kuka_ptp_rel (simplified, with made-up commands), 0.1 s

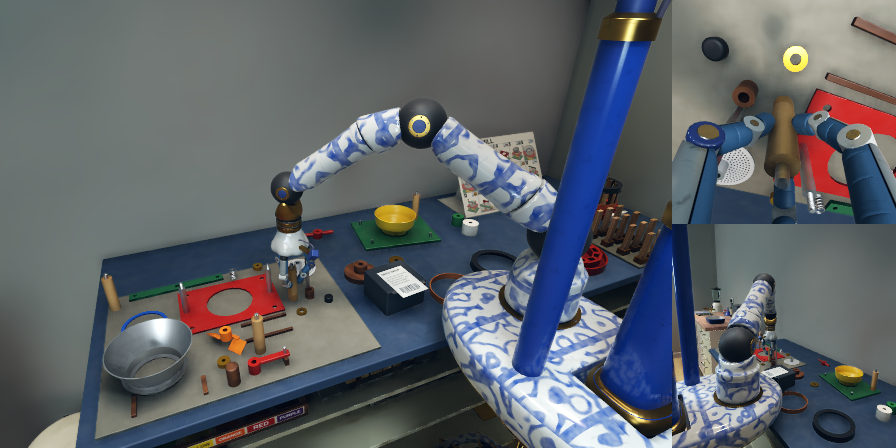R joints -45 50 9 76 -9 53 -24, 422 434 75, 0 1 -100, 18 98 1, 17, tips 0 -17 146, 13 8 146, -14 9 146. Torso joints 590. Base. Camera -411 661 686, 82 -34 -47, -39 -92 0

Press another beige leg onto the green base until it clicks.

PTP_REL {A1 0.22, A2 -1.79, A3 0.27, A4 -0.46, A5 0.21, A6 2.24, A7 -0.21}
GRIP(2.3)
